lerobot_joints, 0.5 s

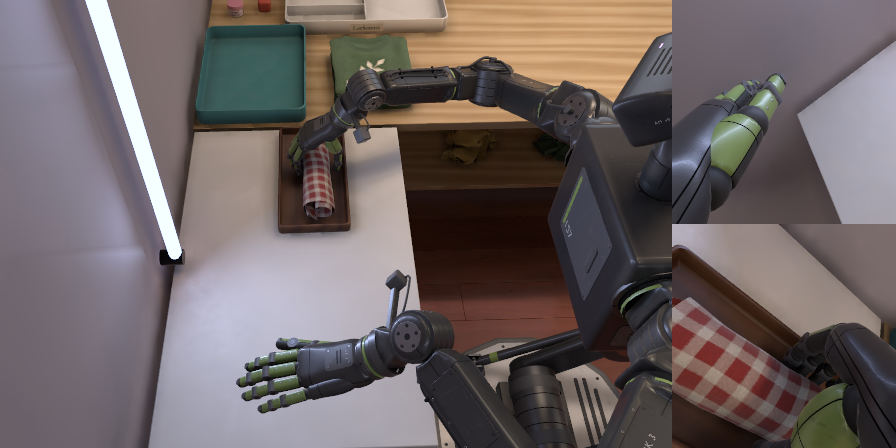R joints 35 60 -27 100 55 -70 21, 523 -374 32, -1 0 -100, 100 5 -1, 61, tips 15 9 124, 21 85 125, 4 85 125, -12 86 122, -28 88 110. L joints 100 56 -92 118 -126 71 -113, 527 208 172, 20 0 -98, -98 1 -20, 30, tips 56 -104 74, 27 -144 96, 4 -153 102, -18 -145 98, -40 -123 85. Torso joints 295. Base. Camera 502 644 1085, -1 -63 -78, -100 2 0
{"right_j1.pos": 34.5, "right_j2.pos": 59.7, "right_j3.pos": -27.2, "right_j4.pos": 99.9, "right_j5.pos": 54.8, "right_j6.pos": -70.0, "right_j7.pos": 20.6, "right_grip.pos": 64, "right_thumb_x.pos": 15.0, "right_thumb_y.pos": 9.0, "right_thumb_z.pos": 124.5, "right_index_x.pos": 21.1, "right_index_y.pos": 85.1, "right_index_z.pos": 125.5, "right_middle_x.pos": 4.1, "right_middle_y.pos": 85.2, "right_middle_z.pos": 125.0, "right_ring_x.pos": -12.5, "right_ring_y.pos": 85.6, "right_ring_z.pos": 121.7, "right_little_x.pos": -27.8, "right_little_y.pos": 87.9, "right_little_z.pos": 109.6, "left_j1.pos": 99.6, "left_j2.pos": 56.5, "left_j3.pos": -91.6, "left_j4.pos": 118.1, "left_j5.pos": -126.2, "left_j6.pos": 71.2, "left_j7.pos": -112.7, "left_grip.pos": 31, "left_thumb_x.pos": 55.9, "left_thumb_y.pos": -103.7, "left_thumb_z.pos": 74.4, "left_index_x.pos": 26.7, "left_index_y.pos": -143.6, "left_index_z.pos": 96.5, "left_middle_x.pos": 4.4, "left_middle_y.pos": -153.0, "left_middle_z.pos": 101.7, "left_ring_x.pos": -17.6, "left_ring_y.pos": -144.6, "left_ring_z.pos": 97.7, "left_little_x.pos": -39.5, "left_little_y.pos": -122.7, "left_little_z.pos": 85.5, "t1.pos": 294.6, "forward.pos": 0.0, "left.pos": 0.0, "turn_left.pos": 0.0}

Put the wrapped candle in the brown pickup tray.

{"right_j1.pos": 37.3, "right_j2.pos": 60.2, "right_j3.pos": -26.6, "right_j4.pos": 100.7, "right_j5.pos": 56.4, "right_j6.pos": -73.3, "right_j7.pos": 20.5, "right_grip.pos": 76, "right_thumb_x.pos": 14.9, "right_thumb_y.pos": 1.9, "right_thumb_z.pos": 124.4, "right_index_x.pos": 21.1, "right_index_y.pos": 91.2, "right_index_z.pos": 125.5, "right_middle_x.pos": 4.1, "right_middle_y.pos": 91.8, "right_middle_z.pos": 125.0, "right_ring_x.pos": -12.5, "right_ring_y.pos": 92.0, "right_ring_z.pos": 121.9, "right_little_x.pos": -27.8, "right_little_y.pos": 93.3, "right_little_z.pos": 107.5, "left_j1.pos": 99.6, "left_j2.pos": 56.5, "left_j3.pos": -91.6, "left_j4.pos": 118.1, "left_j5.pos": -126.2, "left_j6.pos": 71.2, "left_j7.pos": -112.7, "left_grip.pos": 31, "left_thumb_x.pos": 56.0, "left_thumb_y.pos": -103.8, "left_thumb_z.pos": 74.5, "left_index_x.pos": 26.8, "left_index_y.pos": -143.6, "left_index_z.pos": 96.6, "left_middle_x.pos": 4.5, "left_middle_y.pos": -153.0, "left_middle_z.pos": 101.7, "left_ring_x.pos": -17.8, "left_ring_y.pos": -144.0, "left_ring_z.pos": 97.8, "left_little_x.pos": -39.5, "left_little_y.pos": -122.8, "left_little_z.pos": 85.4, "t1.pos": 294.6, "forward.pos": 0.0, "left.pos": 0.0, "turn_left.pos": 0.0}
